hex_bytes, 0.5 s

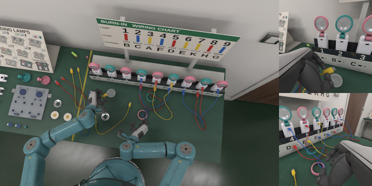R -1 1259 147, -21 79 58, 94 0 34, 12, tips 17 28 106, 18 66 108, 6 44 74. L -196 1258 297, 53 79 31, 50 0 -86, 5, tips 18 -33 106, 18 -60 108, 7 -45 65. Base. Camera 1357, 1 97 24, 100 -1 0

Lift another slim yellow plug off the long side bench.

800800800800800800DF6800800800800800800800800800800800800800800800FAB80080080080080080080080080078DDB5686
